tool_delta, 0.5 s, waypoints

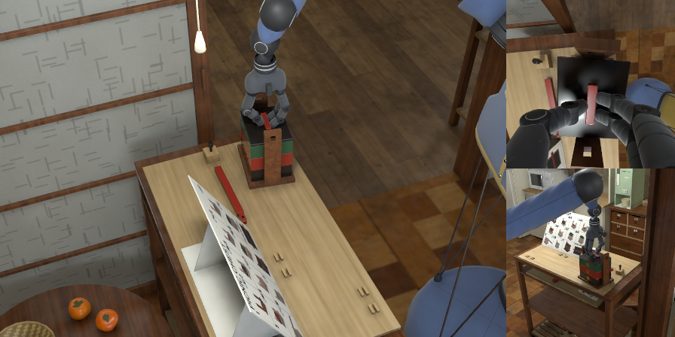R 21 1285 1508, 1 100 0, 98 -1 22, 10, tips 0 -16 174, 15 17 176, -15 17 177. Base. Camera 1478, -1 70 71, 100 1 0

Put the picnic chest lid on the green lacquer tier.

R500500495500500500509t500495501i500505501m500505501 B500500500
